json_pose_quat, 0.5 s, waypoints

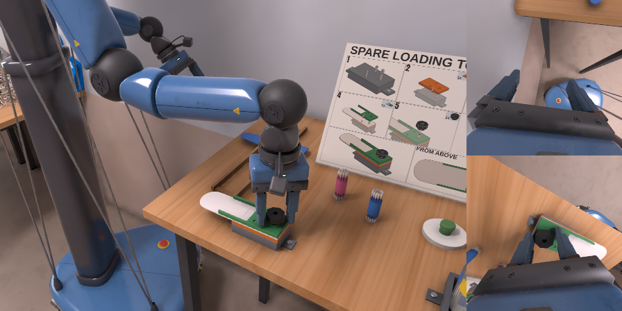R 530 -354 908, 0 0 -100, -98 -22 0, 45. L 245 200 915, 57 -8 -82, -38 -91 -18, 94. Base. Camera 536 -882 1367, -13 84 -53, 99 15 -1
{"right": {"position": [0.530, -0.354, 0.908], "rotation": [0.000, 0.779, -0.626, -0.001], "gripper": 0.045}, "left": {"position": [0.245, 0.200, 0.915], "rotation": [0.026, -0.930, 0.215, -0.299], "gripper": 0.094}, "base": [0.000, 0.000, 0.000]}

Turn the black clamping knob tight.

{"right": {"rotation": [0.001, 0.909, -0.417, -0.001], "gripper": 0.029}}
